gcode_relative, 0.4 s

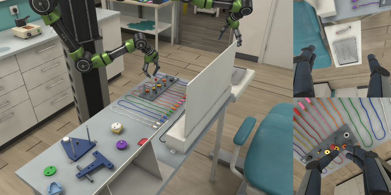R 329 255 153, 1 -3 -100, -17 -99 3, 16, tips 0 -17 146, 12 16 147, -12 16 146. L 472 758 294, -1 0 -100, -99 -10 1, 126, tips 0 75 145, 12 -74 147, -12 -74 147. Base. Camera 1492 -518 909, -71 44 -55, 55 83 -3

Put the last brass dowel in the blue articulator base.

T1 G91 G1 X-25.4 Y88.7 Z-32.0 A0.9 B0.5 C0.0 S16.0
T2 G91 G1 X0.2 Y0.4 Z-0.1
